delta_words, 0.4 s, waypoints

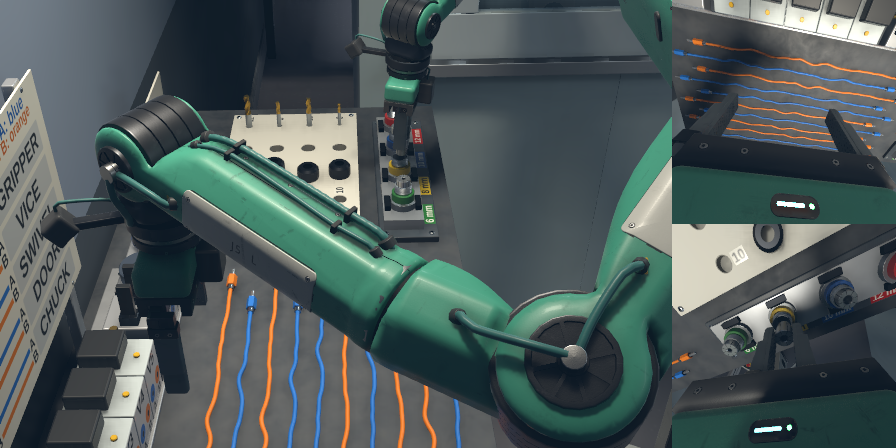R 92 710 1222, -4 100 0, 26 1 97, 21. L -157 559 595, 0 100 0, 1 0 100, 110. Base. Camera 1676, -1 59 81, 100 2 0

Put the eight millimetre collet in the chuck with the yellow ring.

R right 1 near 1 close 11 L right 0 B500500500
